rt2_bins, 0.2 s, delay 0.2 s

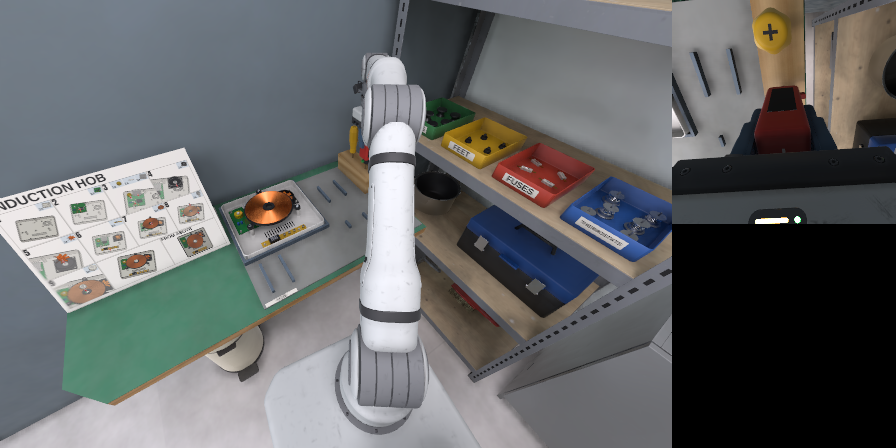R 665 -306 182, -1 0 -100, 13 -99 0, 42. Base. Camera -5 118 648, 60 -27 -75, -41 -91 0

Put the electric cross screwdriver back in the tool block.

0 128 128 128 128 128 128 123 128 128 128
